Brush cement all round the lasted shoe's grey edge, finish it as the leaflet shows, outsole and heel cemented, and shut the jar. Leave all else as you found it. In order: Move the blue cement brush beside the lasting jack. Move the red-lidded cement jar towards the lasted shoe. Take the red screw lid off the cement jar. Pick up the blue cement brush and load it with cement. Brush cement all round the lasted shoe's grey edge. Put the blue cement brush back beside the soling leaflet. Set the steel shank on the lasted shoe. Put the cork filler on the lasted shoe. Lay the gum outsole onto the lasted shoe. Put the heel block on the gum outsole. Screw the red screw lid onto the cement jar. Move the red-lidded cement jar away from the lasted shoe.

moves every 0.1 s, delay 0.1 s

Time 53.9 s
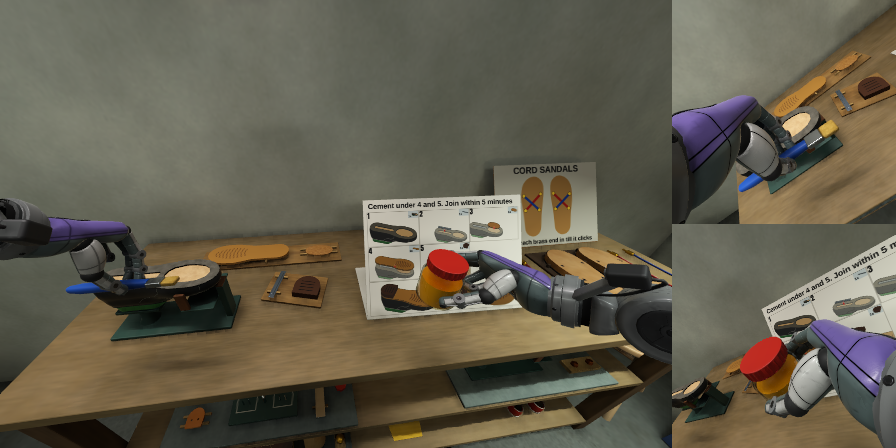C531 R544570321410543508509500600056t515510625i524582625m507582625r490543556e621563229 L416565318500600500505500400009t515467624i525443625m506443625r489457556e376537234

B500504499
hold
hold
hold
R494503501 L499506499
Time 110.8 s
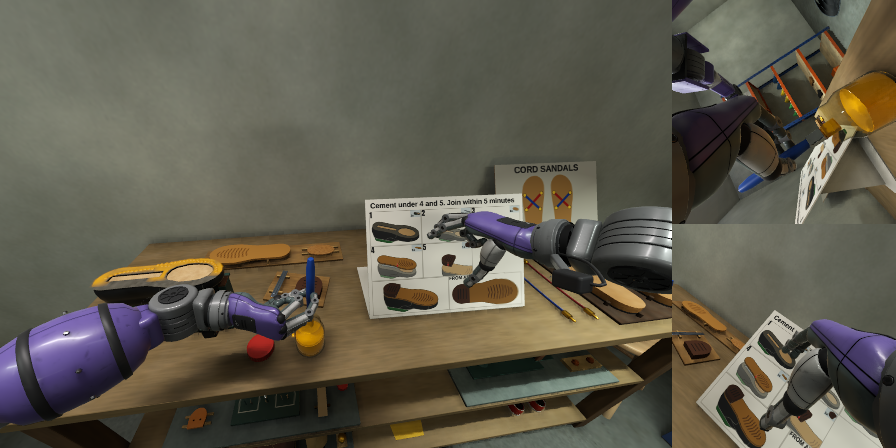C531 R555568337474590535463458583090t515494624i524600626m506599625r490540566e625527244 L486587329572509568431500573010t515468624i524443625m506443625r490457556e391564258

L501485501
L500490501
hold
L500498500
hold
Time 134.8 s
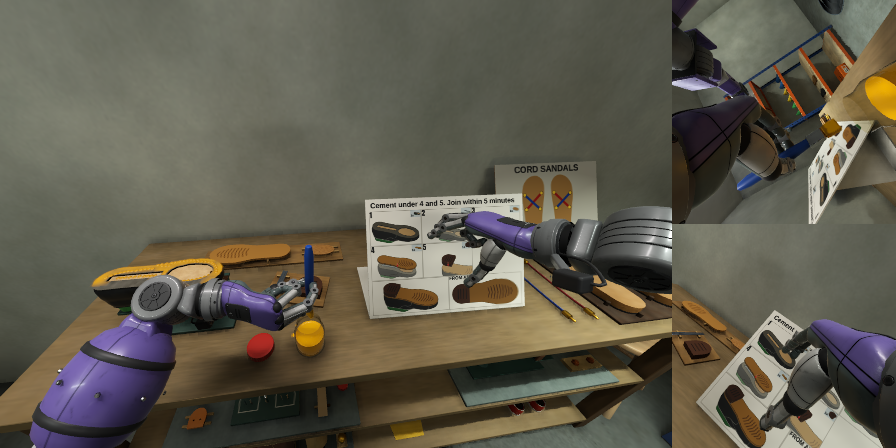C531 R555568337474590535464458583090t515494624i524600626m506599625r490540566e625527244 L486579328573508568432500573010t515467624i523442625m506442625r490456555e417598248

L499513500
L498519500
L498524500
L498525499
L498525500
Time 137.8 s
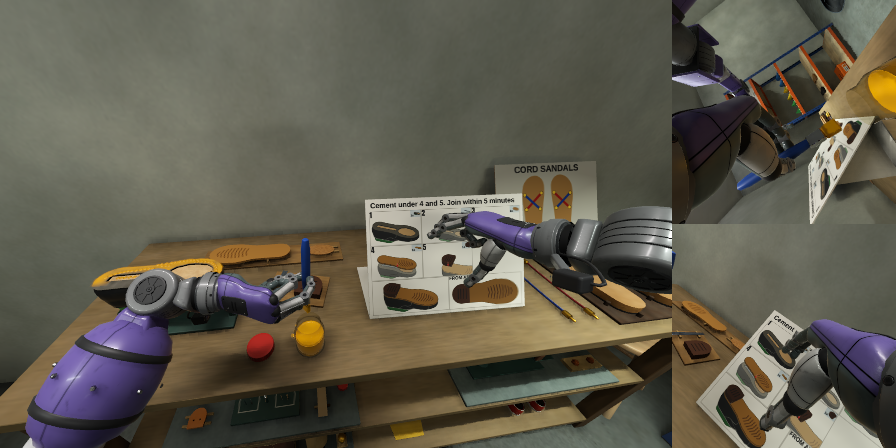C531 R555568337474590535463458583090t515494624i524600626m506599625r490540566e625527244 L484576329572509569431500572010t515467624i523442625m506442625r490456555e416596250

L472463508499495500500
L465467511498490500500
L458477515497484500500
L454487518496478500500
L450494519496474500500e478491480
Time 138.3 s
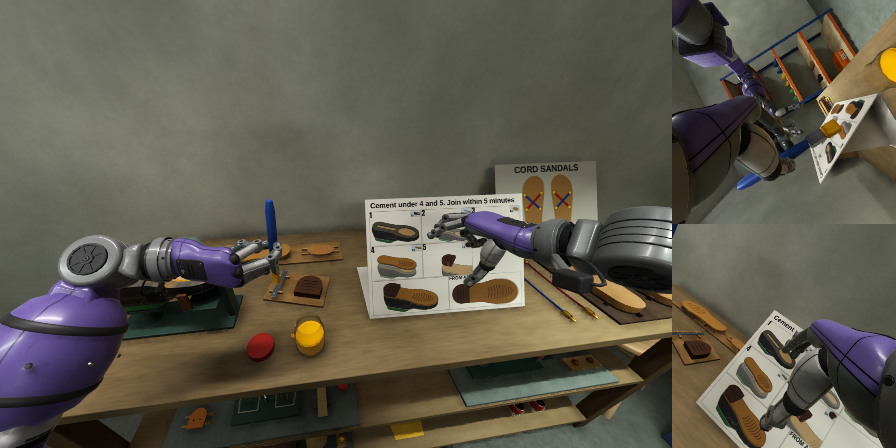C531 R555568337474590535464458583090t515494624i524600626m506599625r490540566e625527244 L468560334562511577422502562010t515467624i523442625m506442625r490456555e407589252

L449497520495473500500
L451499520495473501500
L453500520495473501500
L461502517496478500500
L471505513497483500500
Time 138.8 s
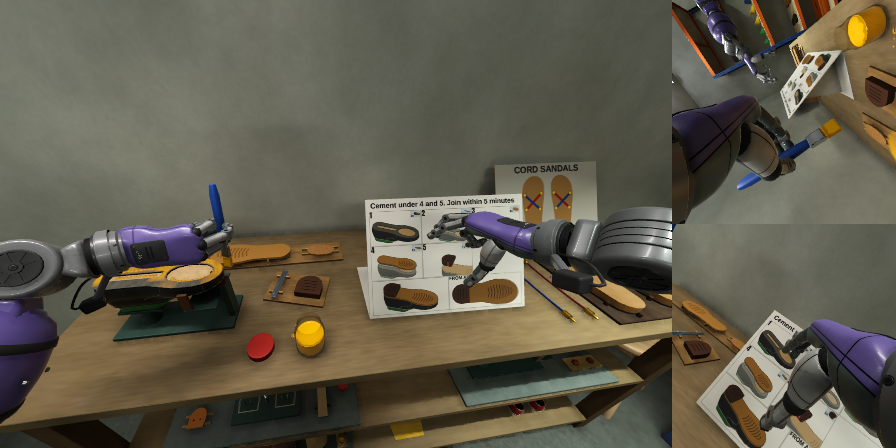C531 R555568337474590535464458583090t515494624i524600626m506599625r490540566e625527244 L441559346520520596402505519010t514467624i523442625m506442625r490456555e397585243

L482507508498489500500
L492506503
L497504501500498500500
hold
hold
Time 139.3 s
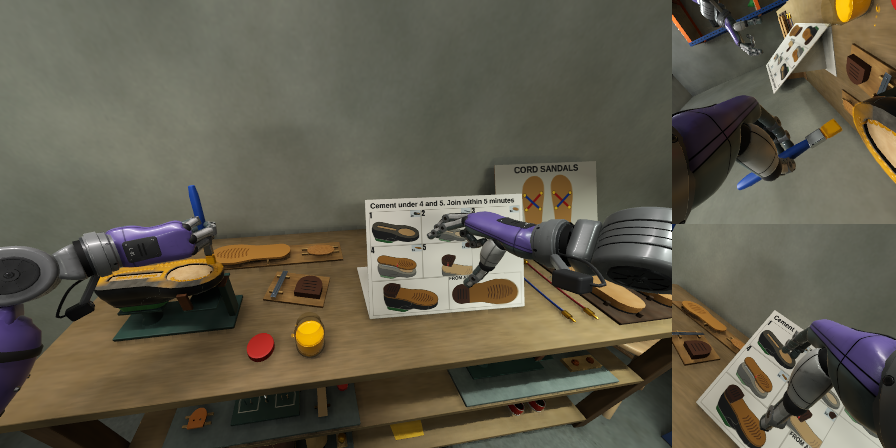C531 R555568337474590535464458583090t515494624i524600626m506599625r490540566e625527244 L431561349503523597400505502010t514467624i523442625m506442625r490456555e396584241

hold
L500504500
L501508500
L501512500
L500513498500501501500t503482494
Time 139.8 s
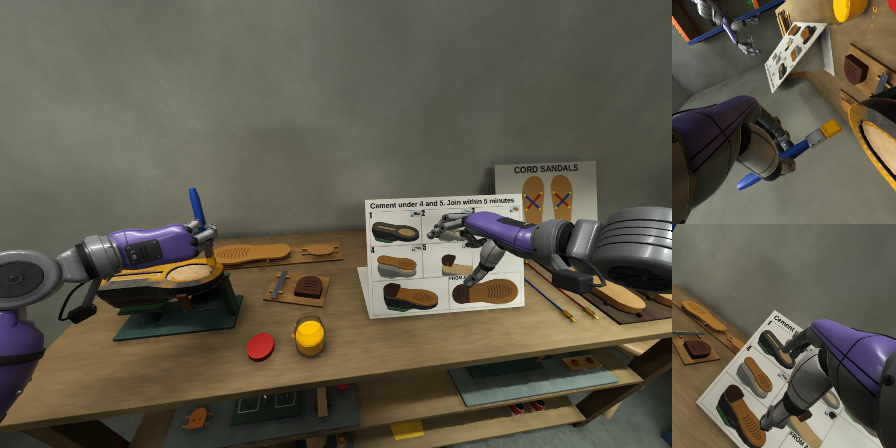C531 R555568337474590535463458583090t515494624i524600626m506599625r490540566e625527244 L431563349503523597400505502010t514467624i523442625m506442625r490456555e396585240

L497510494
L494505490
L488502486
L482501484
L475500486
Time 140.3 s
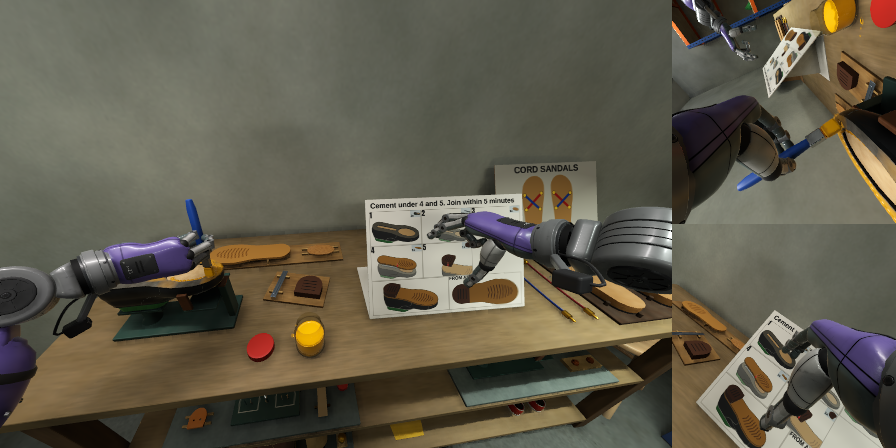C531 R555568337474590535464458583090t515494624i524600626m506599625r490540566e625527244 L429567345504523597400505503010t515467624i523442625m506442625r490456555e396586235

L471500490
L470500494
L471500498
L471500501
L471500503
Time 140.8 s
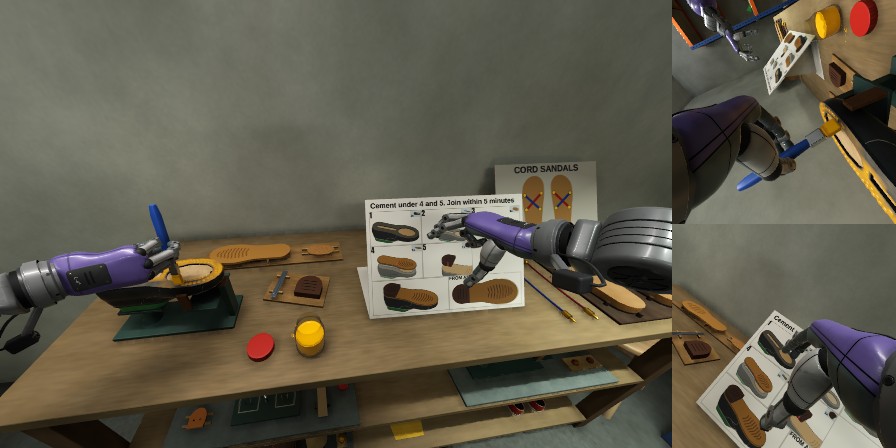C531 R555568337474590535464458583090t515494624i524600626m506599625r490540566e625527244 L414567341504523597400505503010t515467624i523442625m506442625r490456555e393585230

L470500504
L469500504
L470500501
L469500499
L469500497
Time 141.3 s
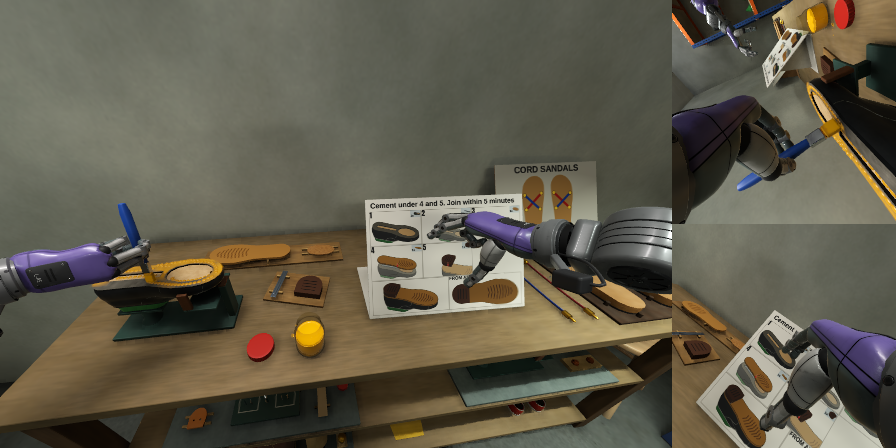C531 R555568337474590535464458583090t515494624i524600626m506599625r490540566e625527244 L399567342504522597400505503010t515467624i523442625m506442625r490456555e392582233

L469499497
L470500497
L470500497
L470500499
L471499503
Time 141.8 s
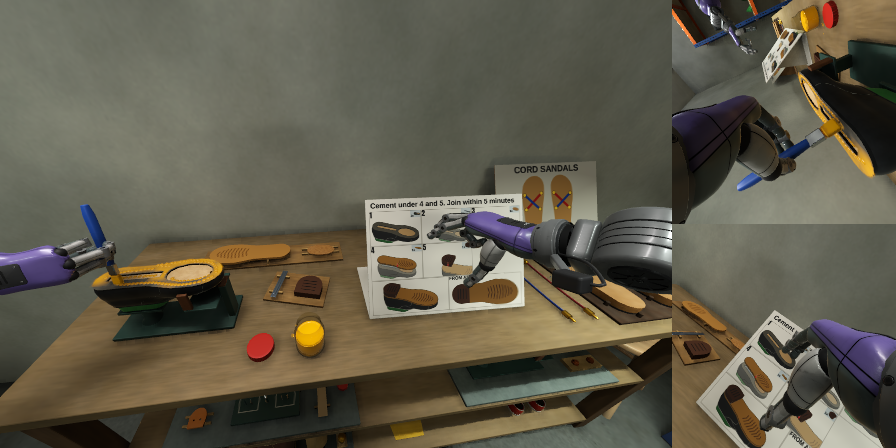C531 R555568337474590535464458583090t515494624i524600626m506599625r490540566e625527244 L383567340504522597400505503010t515467624i523442625m506442625r490456555e389578236

L477500509
L484499513
L493496512500500502500
L501492509500501506500
L511493503500503518500e494492496
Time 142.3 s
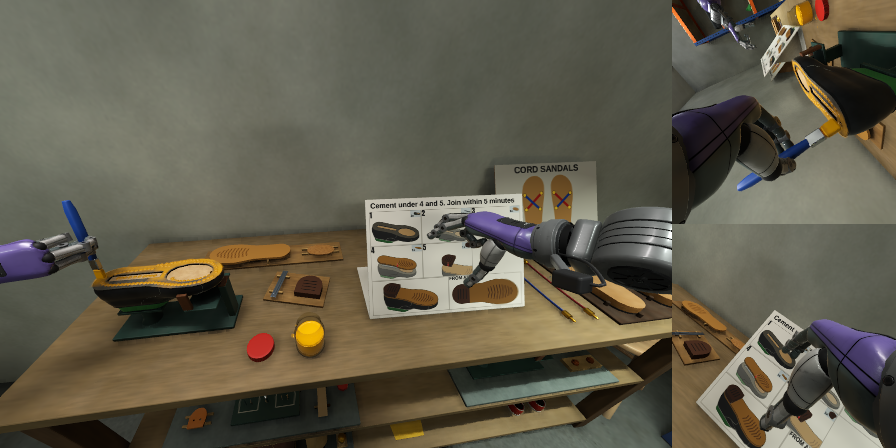C531 R555568337474590535464458583090t515494624i524600626m506599625r490540566e625527244 L373566345504522597400504504010t515467624i523442625m506442625r490456555e388571244

L519497498501506530500e491492487
L524503493501509540500
L525509492501510542500
L520511493501509536500
L514510494501507528500t501482494
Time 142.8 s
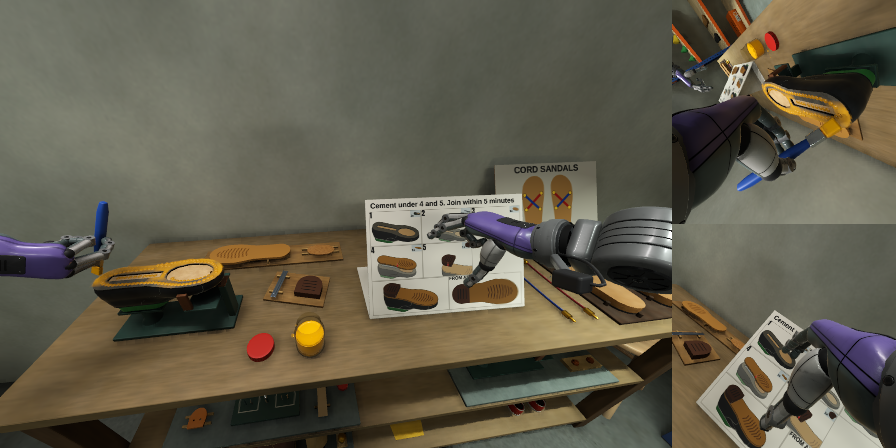C531 R555568337474590535463458583090t515494624i524600626m506599625r490540566e625527244 L382566344503523597413452514010t515467624i523442625m506442625r490456555e384567238

L508506496501505516500
hold
hold
hold
L500503500
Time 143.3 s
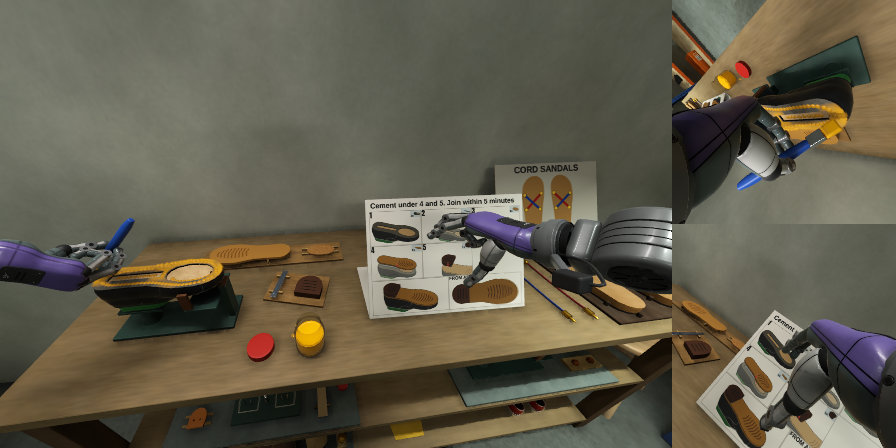C531 R555568337474590535463458583090t515494624i524600626m506599625r490540566e625527244 L386569342504522597430431519010t515467624i523442625m506442625r490456555e383566235

L499506500
L499509500499499499500
L501509499
L505507495
L510504492
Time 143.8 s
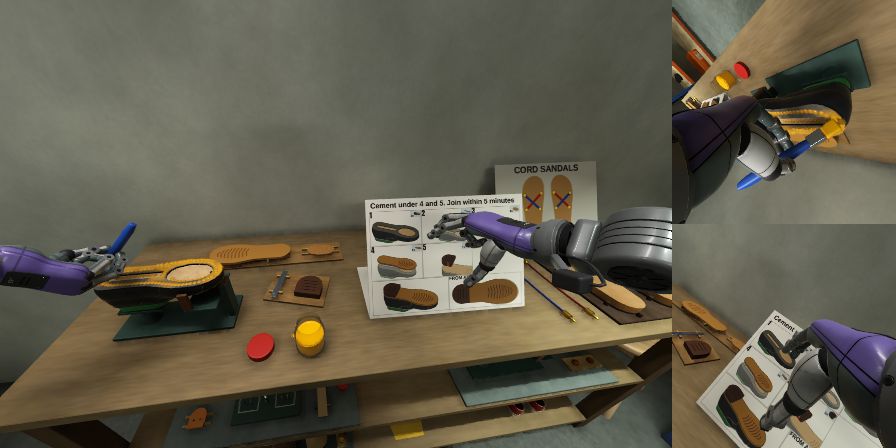C531 R555568337474590535463458583090t515494624i524600626m506599625r490540566e625527244 L386572342504523597429432519010t514467624i523442625m506442625r490456555e383567234

L516501492
L522500495
L525500499
L526501502t504481494
L526501503
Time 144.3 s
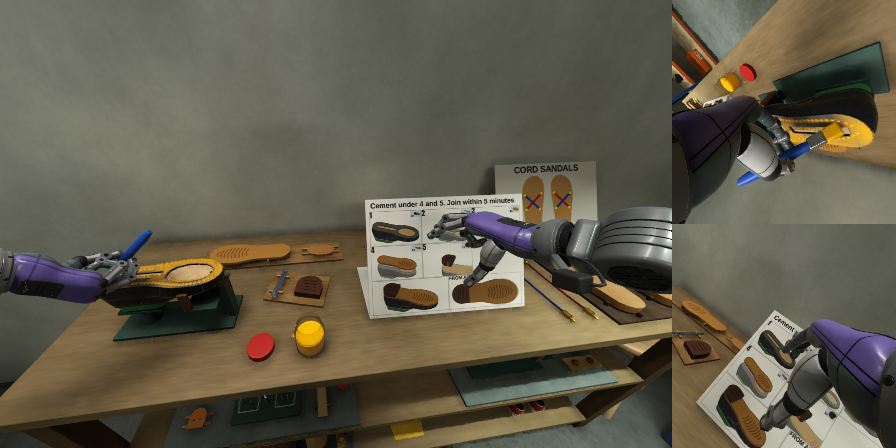C531 R555568337474590535463458583090t515494624i524600626m506599625r490540566e625527244 L395573339503523597430431519010t513467624i523443625m506442625r490456555e383569230

L527500504
L527500504
L526500503
L526500502
L526500501
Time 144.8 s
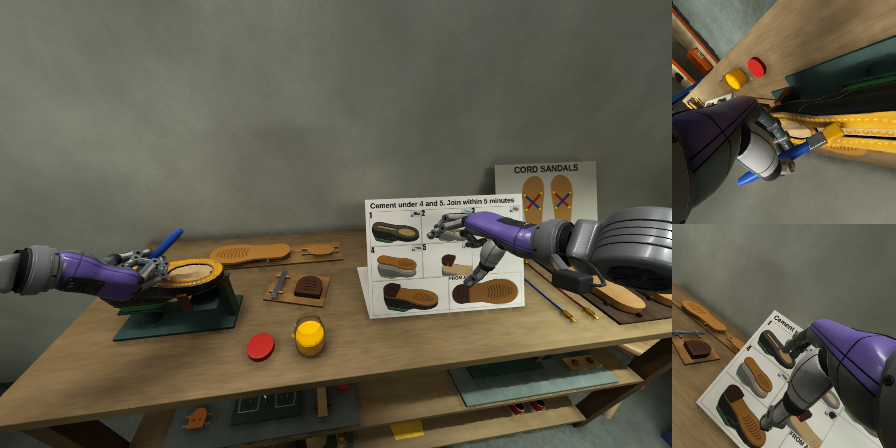C531 R555568337474590535463458583090t515494624i524600626m506599625r490540566e625527244 L408573341503523597430431519010t513467624i523443625m506442625r490456555e385571233

L526500499
L527500498
L527501497
L526501497
L525500499t505481493
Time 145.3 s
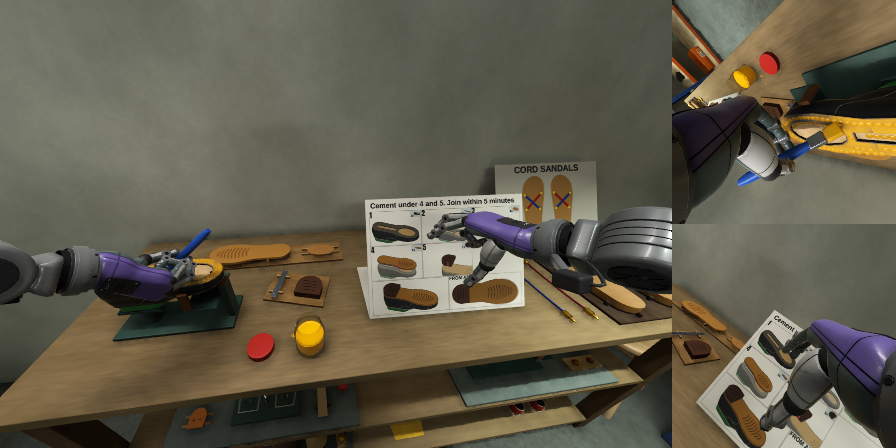C531 R555568337474590535463458583090t515494624i524600626m506599625r490540566e625527244 L422574340503523597430432519010t514467624i523443625m506442625r490456555e387574236

L524500501
L525500502
L525501504
L524501507
L522500511
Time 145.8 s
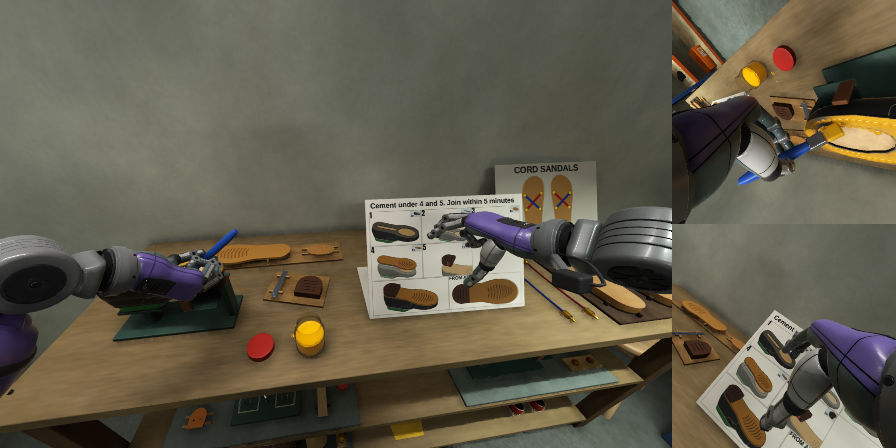C531 R555568337474590535463458583090t515494624i524600626m506599625r490540566e625527244 L435574341503523597430431519010t514467624i523443625m506442625r490456555e390577242

L519500513
L516500514
L511495512
L505488509
L501485504
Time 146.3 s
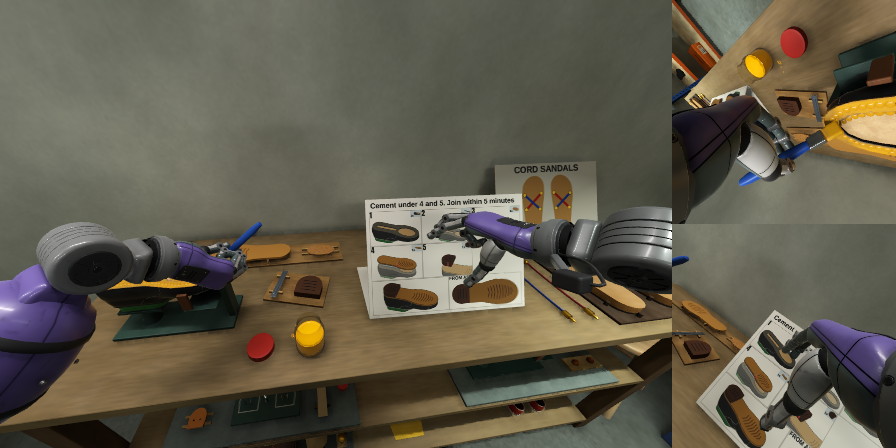C531 R555568337474590535464458583090t515494624i524600626m506599625r490540566e625527244 L444573347503523597430431519010t514467624i523443625m506442625r490456555e396578251

L500486501
L500491500
hold
hold
hold
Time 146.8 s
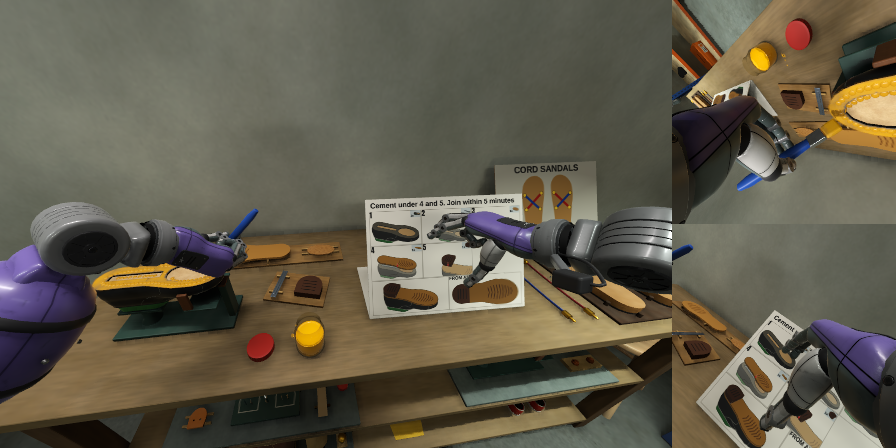C531 R555568337474590535464458583090t515494624i524600626m506599625r490540566e625527244 L445568348503523597430432519010t515467624i523442625m506442625r490456555e396576255

L505498498
L512496495
L522495491500502497500
L529495488499505493500e510508505
L536499483496511486500
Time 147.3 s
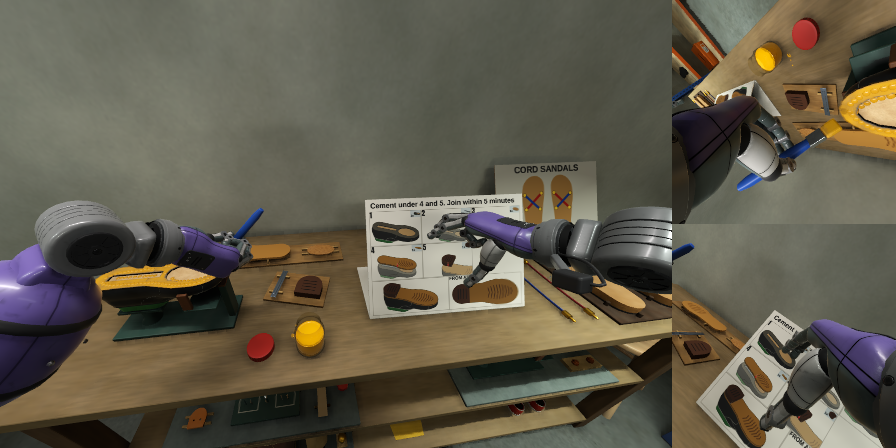C531 R555568337474590535464458583090t515494624i524600626m506599625r490540566e625527244 L449566346505523597429433519010t515467624i523442625m506442625r490456555e397577256

L540504480495517480500
L541511479493522474500
L540515479492524470500
L539517480492525468500e528533488
L536518482493523470500
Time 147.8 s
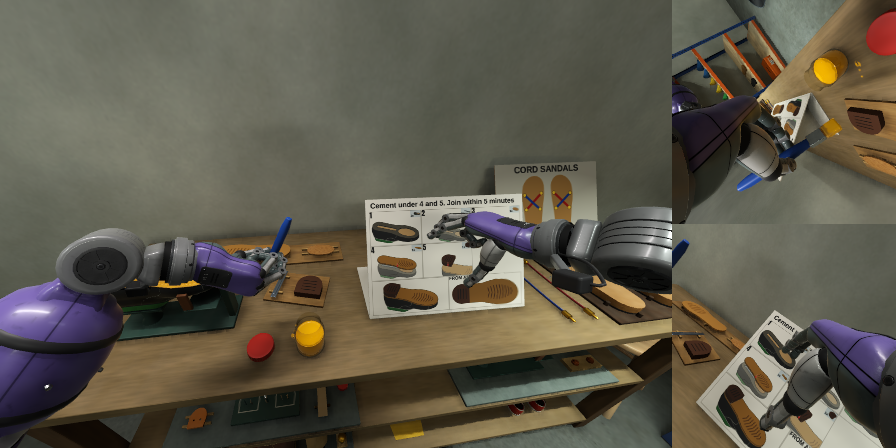C531 R555568337474590535463458583090t515494624i524600626m506599625r490540566e625527244 L471570336543524587420465549010t515467624i523442625m506442625r490456555e404586253

L528518486495518477500
L520518490497512484500
L511515495498507491500
L504511498
hold
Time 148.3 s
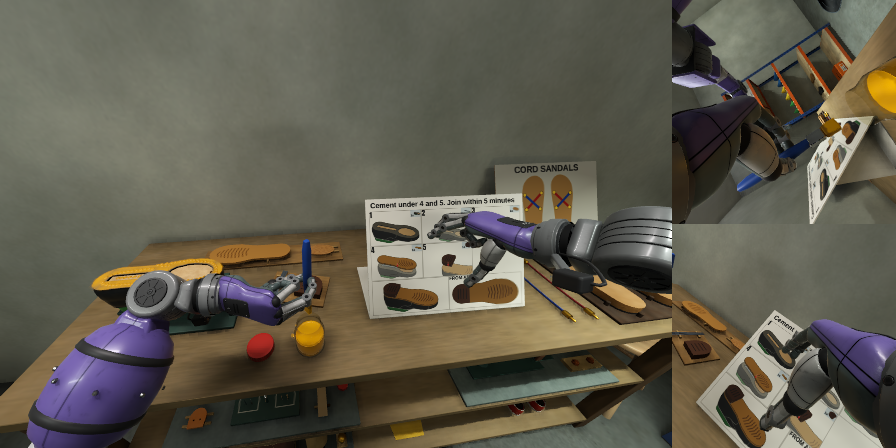C531 R555568337474590535463458583090t515494624i524600626m506599625r490540566e625527244 L485578328572508569431499572010t515467624i523442625m506443625r490456555e417598249

L500502500500500500500
L500500500t502482494
hold
L500501500
L500503500
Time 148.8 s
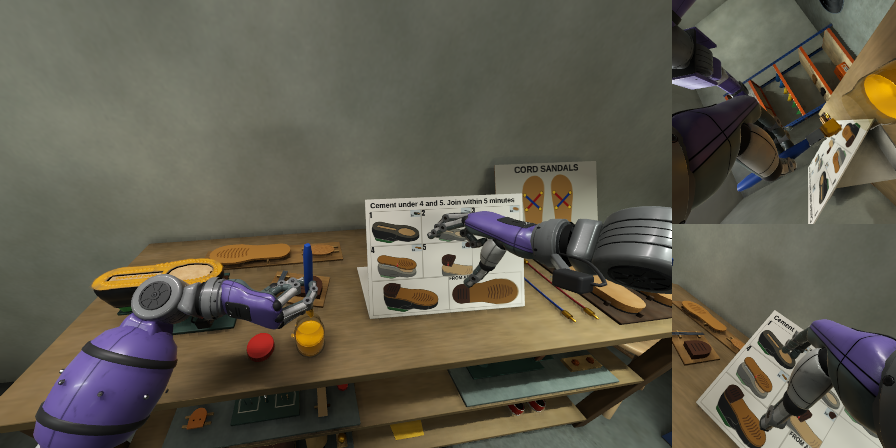C531 R555568337474590535464458583090t515494624i524600626m506599625r490540566e625527244 L486579328572508568431500573010t515467624i523442625m506442625r490456555e418598248

L499506500
L499513499
L499519499
L499524498
L498525498
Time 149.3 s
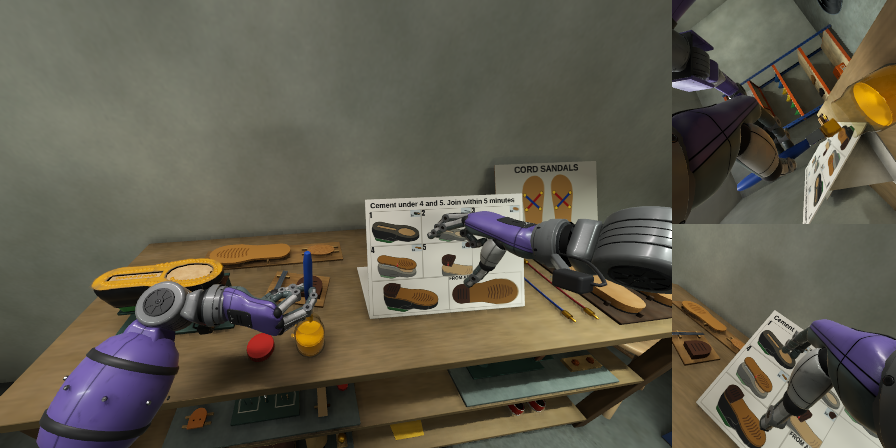C531 R555568337474590535463458583090t515494624i524600626m506599625r490540566e625527244 L485584328572508569431500573010t515467624i523442625m506443625r490456555e419600247

L498525498
L498522499
L499516499499500501500
L499509500
L500504500
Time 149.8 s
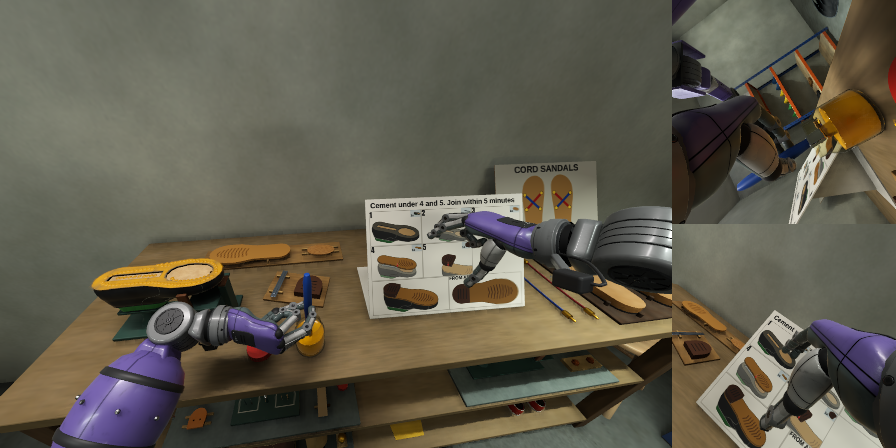C531 R555568337474590535463458583090t515494624i524600626m506599625r490540566e625527244 L484596327572509568431500573010t515467624i523442625m506443625r490456555e421602243

hold
hold
hold
L500497500
L500493500
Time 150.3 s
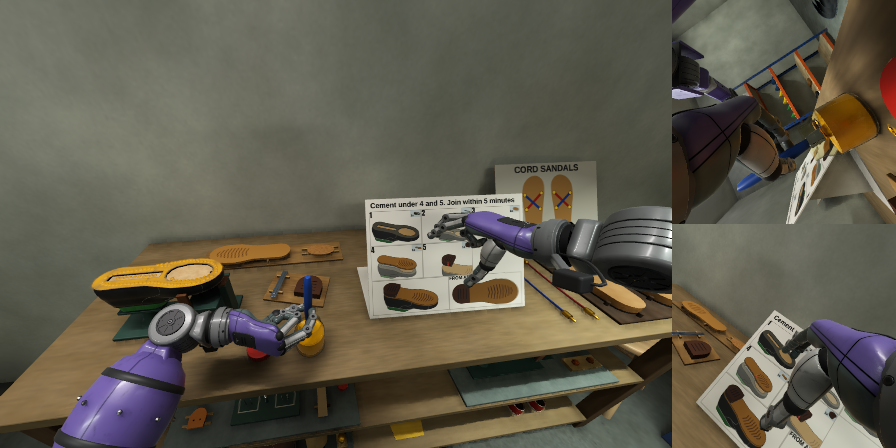C531 R555568337474590535464458583090t515494624i524600626m506599625r490540566e625527244 L484597327572509568431500573010t515467624i523442625m506443625r490456555e421602243

L501487501
L501482501
L501478502
L502475502
L502476502
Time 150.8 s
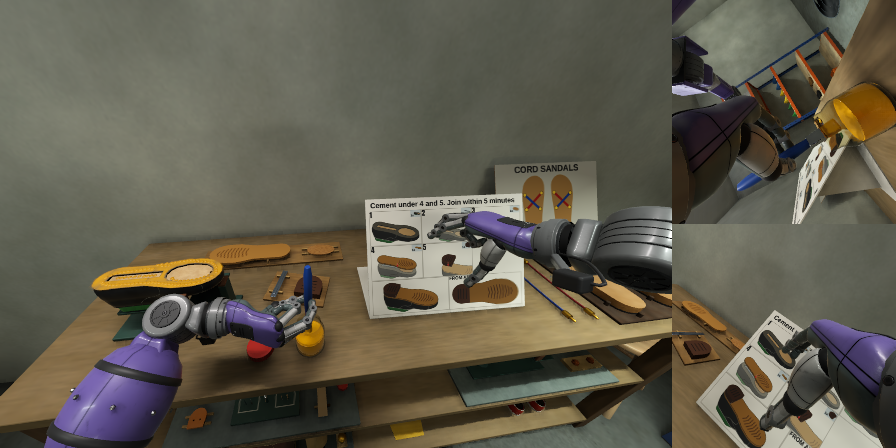C531 R555568337474590535463458583090t515494624i524600626m506599625r490540566e625527244 L485590328572509568431500573010t515467624i523442625m506443625r490456555e420601245

L501480501e495494507
L500486501t501482494m500508497e496495506
L501490500e498497504
L501495500500501499500e499499502
hold
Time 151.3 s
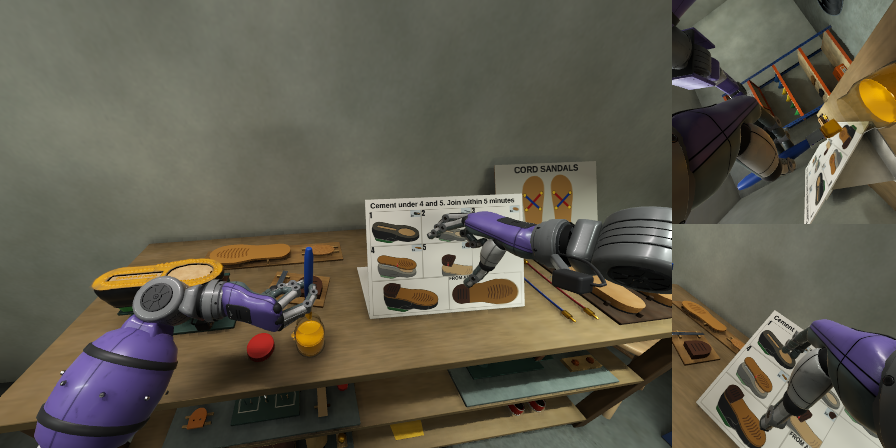C531 R555568337474590535463458583090t515494624i524600626m506599625r490540566e625527244 L485581328572510568431500573010t515467624i523443625m507442625r490456555e418598248

hold
hold
hold
R500497500 L500497500e503499500
R500489500e500491499 L500489500501500500500e509495500
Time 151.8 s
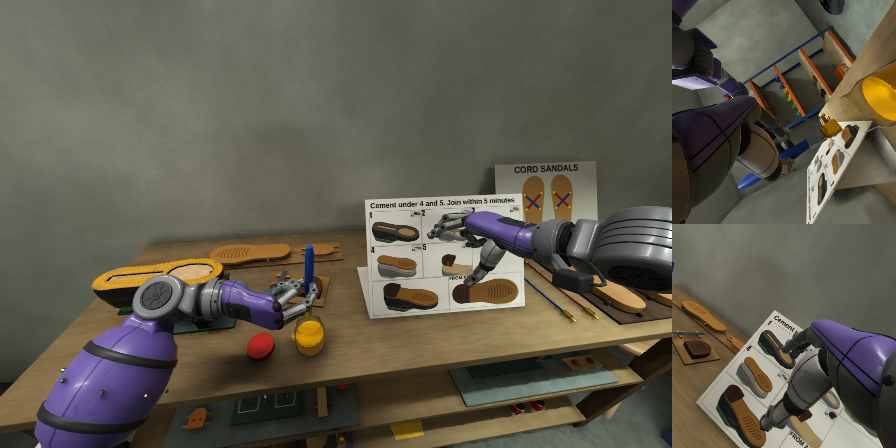C531 R555568337474590535463458583090t515494624i524600626m506599625r490540566e625527244 L486580328573509568432500573010t515467624i523443625m507442625r490456555e418598249

R500480500501500500500e500483499 L500480500e512487500
R500473500e500480498 L500473501e511480501
R500472500e501483498 L500472500e509478501
R500473500e501486498 L500473500e508477500
R500478500e501491499 L500478500500500501500e508477498
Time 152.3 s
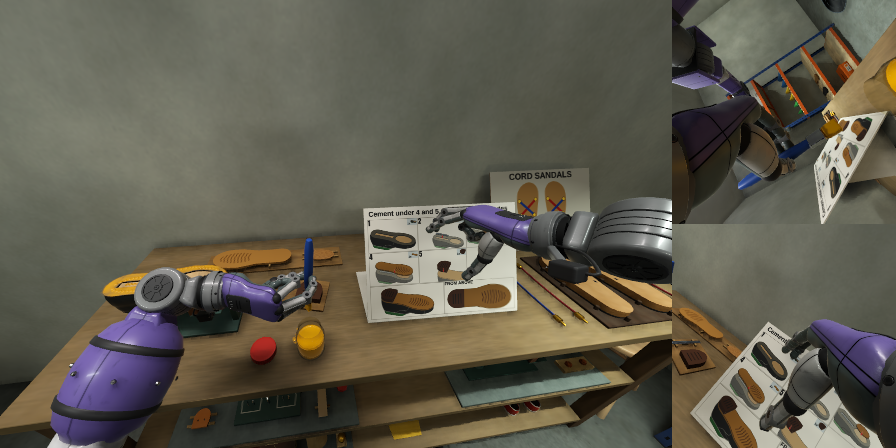C531 R554565340474590536463457582090t515494624i524600626m506599625r490540566e625528246 L485578331573508568432500573010t515467624i523443625m507442625r490456555e422600252

R500484500e500496499 L500484500e508478496
R500489500e500500500 L500490500e509478493
R500499500499500500500 L500499500499499500500e507488494
L500502500
R500504500 L500503500499500500500
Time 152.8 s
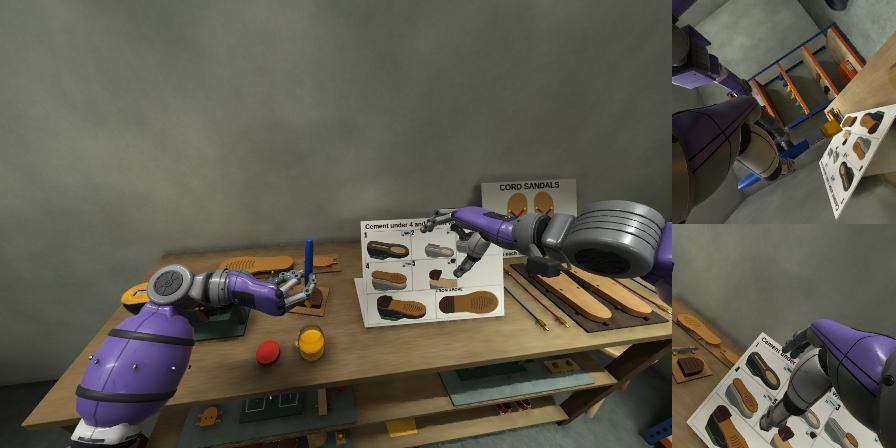C531 R554570345474590535463457583090t515494624i524600626m506599625r490540566e624538251 L484582336573508568431499573010t515467624i523443625m507442625r490456555e426601255

L500498500
hold
hold
L499499500t503482494i499510496m499509495
L498499500 B500500498
